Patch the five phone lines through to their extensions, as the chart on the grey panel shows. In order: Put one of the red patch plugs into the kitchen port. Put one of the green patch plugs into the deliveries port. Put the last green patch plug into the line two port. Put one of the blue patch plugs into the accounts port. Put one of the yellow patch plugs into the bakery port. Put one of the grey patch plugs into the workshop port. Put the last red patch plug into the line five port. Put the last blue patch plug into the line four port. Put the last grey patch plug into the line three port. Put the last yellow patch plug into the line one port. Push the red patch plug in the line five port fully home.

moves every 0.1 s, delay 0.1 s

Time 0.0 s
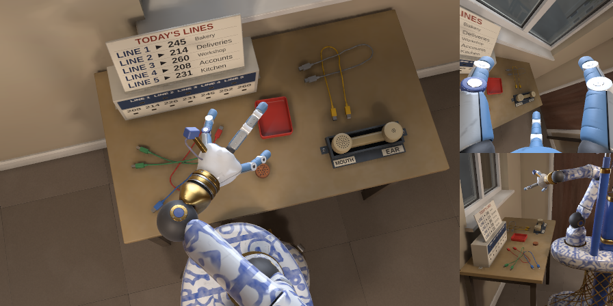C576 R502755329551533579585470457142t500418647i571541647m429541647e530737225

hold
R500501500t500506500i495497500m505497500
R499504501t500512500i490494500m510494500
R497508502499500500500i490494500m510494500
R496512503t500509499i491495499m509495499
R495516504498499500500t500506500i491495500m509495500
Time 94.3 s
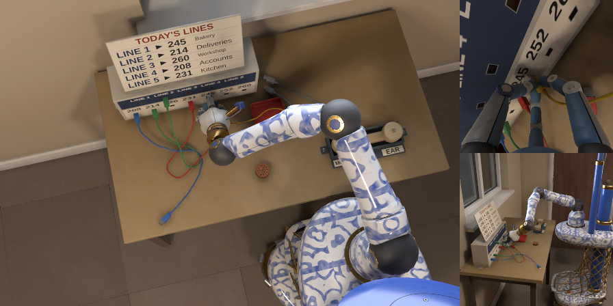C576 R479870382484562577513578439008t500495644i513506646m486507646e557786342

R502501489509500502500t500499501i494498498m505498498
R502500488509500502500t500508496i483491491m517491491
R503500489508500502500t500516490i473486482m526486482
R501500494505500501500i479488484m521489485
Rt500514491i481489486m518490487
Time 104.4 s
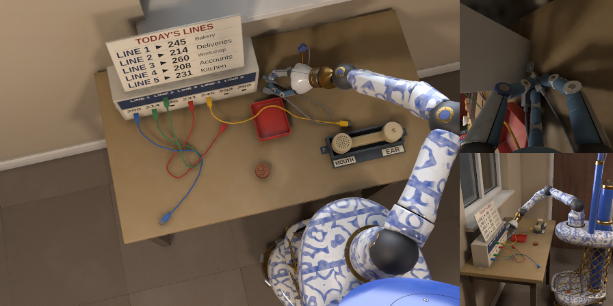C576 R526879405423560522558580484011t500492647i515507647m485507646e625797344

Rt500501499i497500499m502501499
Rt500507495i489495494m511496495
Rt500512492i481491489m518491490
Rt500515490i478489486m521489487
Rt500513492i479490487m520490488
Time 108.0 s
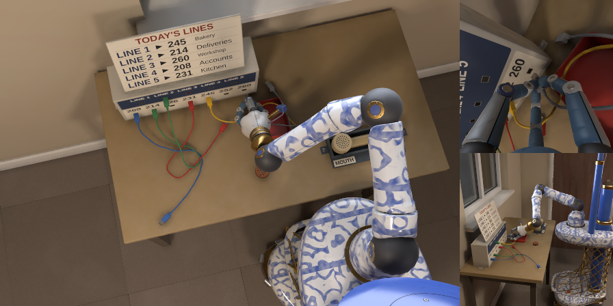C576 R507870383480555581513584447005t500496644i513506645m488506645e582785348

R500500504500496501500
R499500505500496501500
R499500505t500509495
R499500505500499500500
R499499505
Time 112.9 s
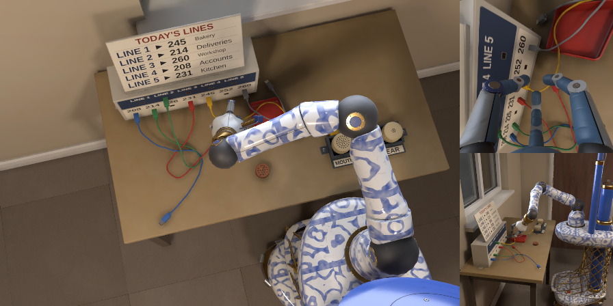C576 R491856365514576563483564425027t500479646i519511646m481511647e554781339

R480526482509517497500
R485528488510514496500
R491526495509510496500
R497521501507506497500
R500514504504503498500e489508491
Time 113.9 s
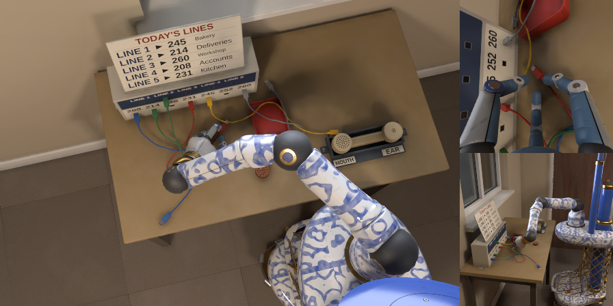C576 R483873360540562568469579447027t500479646i519511646m481511647e530797327

hold
R501501501
R502502503500501500500
R502502504
R502502503500501500500
R503502503
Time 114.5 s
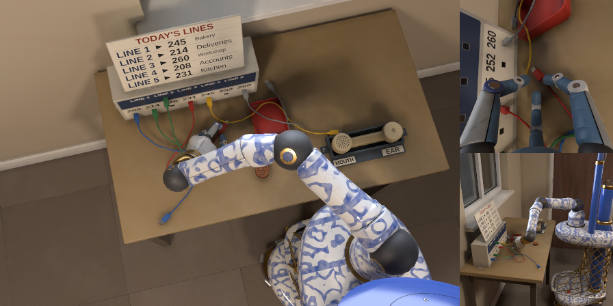C576 R484874361541562567469579447027t500479646i519511646m481511647e531798328

R503503503500502500500
R502503504
R502503503500501500500
R503502503500501500500
R502502503500501500500
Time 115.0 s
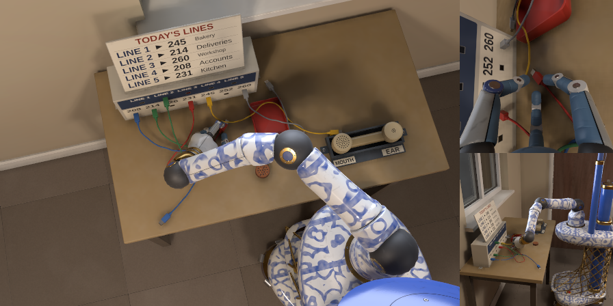C576 R486876363543562566467579448027t500479646i519511646m481511647e531799329

R501503503
R501504502
R501504501
R501504501
R501503501
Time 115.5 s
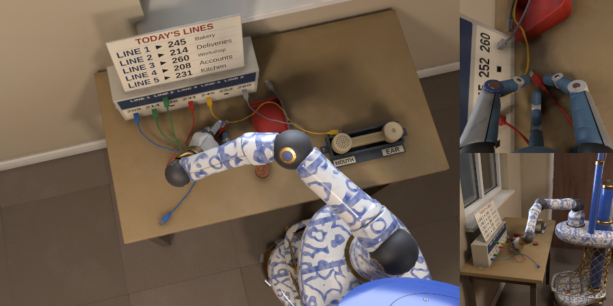C576 R486878364543562566467579448027t500479646i519511646m481511647e531801329

R501503500
R500499500
Ri500502501
hold
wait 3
R502500502
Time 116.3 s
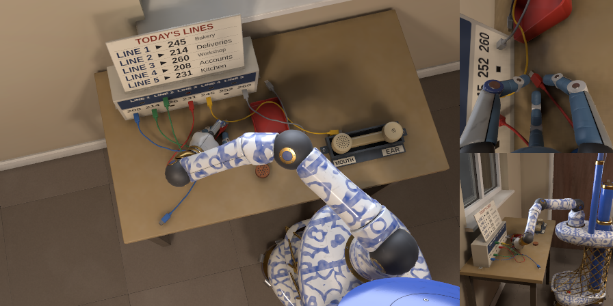C576 R486878364543562566467579448026t500479646i518511647m482510647e531801329

R504500505501501501500t500502500i497498500m502499500
R505500505t500504500i496497500m504498500
R504500504i496497500
R502501502t500504500i495497500m504498500
R500502501t500504501i495497500m504498500
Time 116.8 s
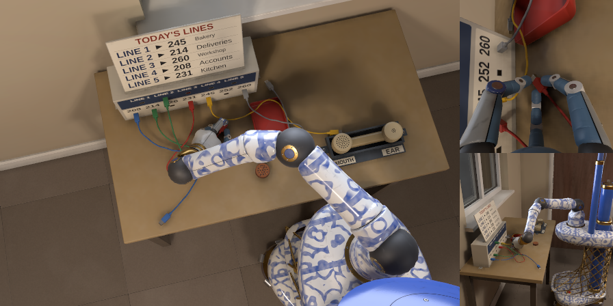C576 R488878366543561566466579449018t500483646i514508647m485509647e532800330

R500502500t500504501i497499500m501500500
Rt500504500i500501499
R500501500t500501499i496499498m503500499
Rt500505497i491496496m509497496
Rt500509495i484493493m515493493
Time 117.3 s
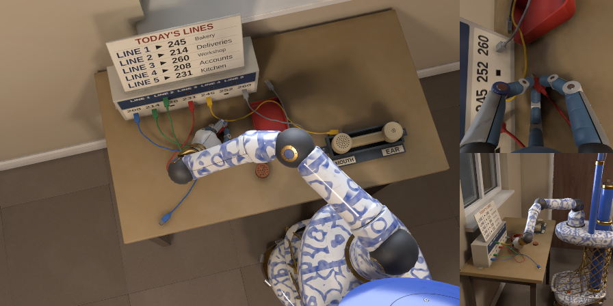C576 R488879366543561566466579449012t500488646i513505646m486506646e532801330

Rt500514492i478489487m521489487
Rt500512493i477490485m523489486
hold
hold
R501498497
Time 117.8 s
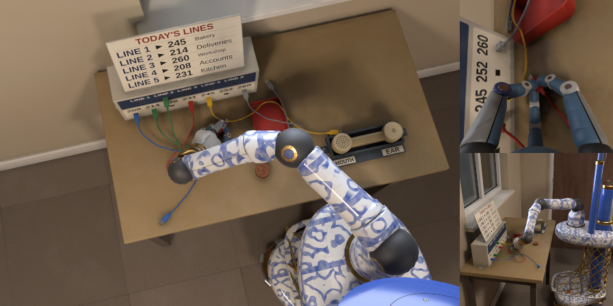C576 R488879366543561566466579449005t500494643i512502646m486503646e532801330

R502496493500499500500
R504492489500498500500
R505488487500497500500
R506482489500496500500
R507475492500494499500
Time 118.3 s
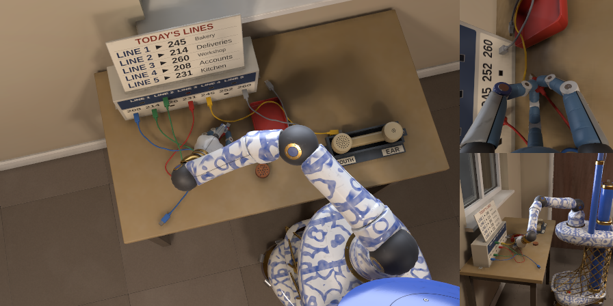C576 R490873361540561568468579447005t500494643i512502646m486503646e535794331

R508469498501490499500
R508466505501487499500
R510468511501484499500
R512472515501481500500e536468508
R513478518502479499500e541471509
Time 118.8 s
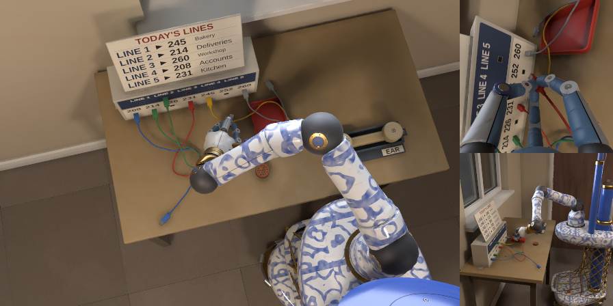C576 R494856365520560578485580442005t500494643i511502646m486503646e549776333

R513484520502477499500
R512490521502477500500
R511494521501479500500
R508497520501484500500
R504499518501489500500
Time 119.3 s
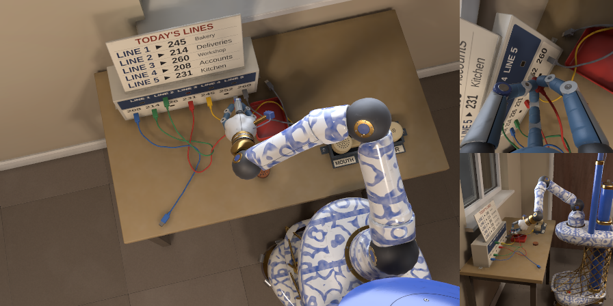C576 R500851376488557581508582444005t500494643i511502646m486503646e570764335

R501500513500494500500
R501501509500497500500
R500500505
R500500502
R500500500
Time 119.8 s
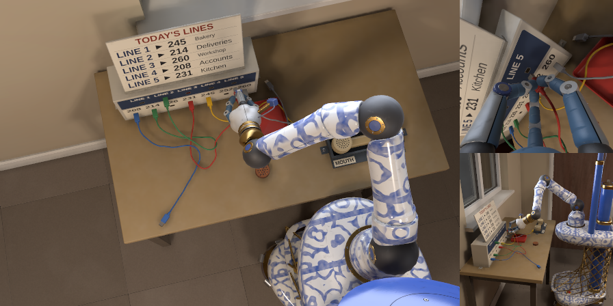C576 R500851381483557580512582444005t500494643i511502646m486503646e574764336

hold
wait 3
R500500502499500500500
R500500504
R500499505498500500500
R500499504
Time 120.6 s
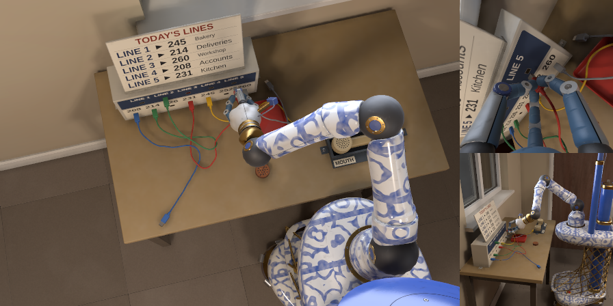C576 R500852382483558580512582443005t500494643i511502646m486503646e575764336

R499499504498500500500
R499500505
R499500505
R499500505
R499500505
